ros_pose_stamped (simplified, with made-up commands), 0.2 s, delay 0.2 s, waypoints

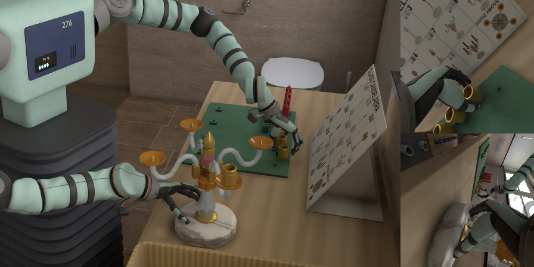R 468 35 36, 80 14 -59, -12 99 8, 80, tips 2 -6 103, 13 88 104, 3 85 105. L 525 434 41, 0 0 -100, -92 -39 0, 44, tips 13 -11 104, 20 -67 105, 6 -68 105. Base. Camera 1036 -834 818, -47 74 -48, 84 55 2
right_pose: {position: {x: 0.4685, y: 0.0350, z: 0.0359}, orientation: {x: -0.034, y: 0.890, z: 0.061, w: 0.451}}
right_gripper: {position: 0.0799}
right_thumb: {thumb_x: 0.0023, thumb_y: -0.0062, thumb_z: 0.1031}
right_index: {index_x: 0.0129, index_y: 0.0880, index_z: 0.1039}
right_middle: {middle_x: 0.0027, middle_y: 0.0847, middle_z: 0.1055}
left_pose: {position: {x: 0.5251, y: 0.4342, z: 0.0411}, orientation: {x: -0.834, y: 0.551, z: -0.001, w: 0.000}}
left_gripper: {position: 0.0437}
left_thumb: {thumb_x: 0.0129, thumb_y: -0.0111, thumb_z: 0.1044}
left_index: {index_x: 0.0200, index_y: -0.0673, index_z: 0.1053}
left_middle: {middle_x: 0.0058, middle_y: -0.0675, middle_z: 0.1051}
base: {forward: 0.0000, left: 0.0000, turn_left: 0.000}

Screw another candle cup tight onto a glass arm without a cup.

right_pose: {position: {x: 0.4695, y: 0.0332, z: 0.0299}, orientation: {x: -0.035, y: 0.892, z: 0.057, w: 0.447}}
right_gripper: {position: 0.0784}
right_thumb: {thumb_x: 0.0125, thumb_y: -0.0062, thumb_z: 0.1045}
right_index: {index_x: 0.0178, index_y: 0.0855, index_z: 0.1051}
right_middle: {middle_x: 0.0031, middle_y: 0.0834, middle_z: 0.1054}
left_pose: {position: {x: 0.5265, y: 0.4350, z: 0.0387}, orientation: {x: -0.835, y: 0.551, z: 0.003, w: -0.002}}
left_gripper: {position: 0.0352}
left_thumb: {thumb_x: 0.0129, thumb_y: -0.0161, thumb_z: 0.1044}
left_index: {index_x: 0.0200, index_y: -0.0623, index_z: 0.1053}
left_middle: {middle_x: 0.0058, middle_y: -0.0625, middle_z: 0.1051}
base: {forward: -0.0003, left: 0.0001, turn_left: 0.000}
